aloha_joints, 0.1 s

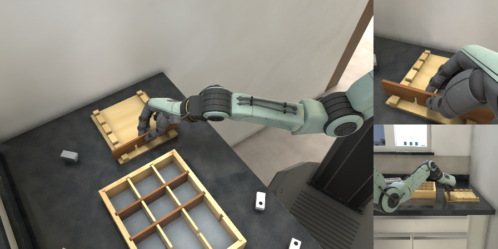R joints 49 28 81 -24 -64 72, 524 -598 925, 46 -24 -85, -35 -94 7, 1, tips 19 46 148, 31 66 150, 8 66 149, -13 49 75. Torso joints 658. Camera 919 -172 1697, -50 -36 -79, -59 81 1
[0.861, 0.483, 1.409, -0.420, -1.115, 1.264, 0.01, 0.019, 0.046, 0.148, 0.031, 0.066, 0.150, 0.008, 0.066, 0.149, -0.013, 0.049, 0.075, 0.658]

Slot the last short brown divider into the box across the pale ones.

[0.861, 0.498, 1.455, -0.409, -1.172, 1.236, 0.00, 0.022, 0.066, 0.141, 0.029, 0.056, 0.147, 0.007, 0.057, 0.146, -0.013, 0.049, 0.072, 0.658]
